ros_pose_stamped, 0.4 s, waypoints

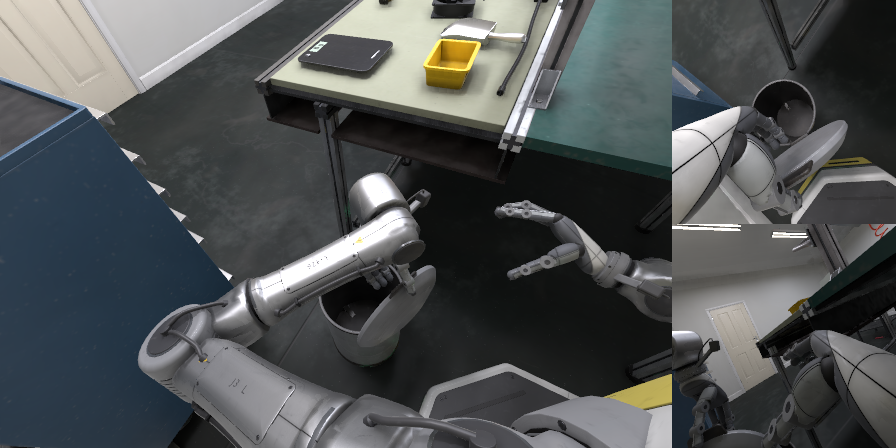R 399 -62 656, 35 89 -30, 89 -22 39, 104, tips 9 -10 133, 25 112 135, 7 113 135, -11 113 131. L 418 152 586, -56 -26 -79, -71 -34 62, 72, tips 11 -7 134, 25 -96 136, 6 -95 135, -11 -96 131. Camera 136 287 1193, 61 -7 -79, -25 -96 -12
right_pose: {position: {x: 0.3987, y: -0.0622, z: 0.6563}, orientation: {x: -0.556, y: -0.583, z: -0.550, w: 0.221}}
right_gripper: {position: 0.1037}
right_thumb: {thumb_x: 0.0088, thumb_y: -0.0099, thumb_z: 0.1331}
right_index: {index_x: 0.0249, index_y: 0.1123, index_z: 0.1349}
right_middle: {middle_x: 0.0065, middle_y: 0.1127, middle_z: 0.1353}
right_ring: {ring_x: -0.0114, ring_y: 0.1131, ring_z: 0.1313}
left_pose: {position: {x: 0.4183, y: 0.1516, z: 0.5856}, orientation: {x: 0.800, y: -0.504, z: -0.179, w: 0.274}}
left_gripper: {position: 0.0725}
left_thumb: {thumb_x: 0.0115, thumb_y: -0.0069, thumb_z: 0.1337}
left_index: {index_x: 0.0247, index_y: -0.0957, index_z: 0.1356}
left_middle: {middle_x: 0.0063, middle_y: -0.0955, middle_z: 0.1353}
left_ring: {ring_x: -0.0112, ring_y: -0.0960, ring_z: 0.1313}

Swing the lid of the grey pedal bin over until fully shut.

right_pose: {position: {x: 0.3988, y: -0.0622, z: 0.6562}, orientation: {x: -0.556, y: -0.583, z: -0.550, w: 0.221}}
right_index: {index_x: 0.0249, index_y: 0.1122, index_z: 0.1349}
right_ring: {ring_x: -0.0114, ring_y: 0.1130, ring_z: 0.1314}
left_pose: {position: {x: 0.4763, y: 0.1787, z: 0.5927}, orientation: {x: 0.799, y: -0.504, z: -0.176, w: 0.277}}
left_gripper: {position: 0.0649}
left_thumb: {thumb_x: 0.0118, thumb_y: -0.0103, thumb_z: 0.1337}
left_index: {index_x: 0.0247, index_y: -0.0917, index_z: 0.1356}
left_middle: {middle_x: 0.0063, middle_y: -0.0924, middle_z: 0.1353}
left_ring: {ring_x: -0.0112, ring_y: -0.0922, ring_z: 0.1313}
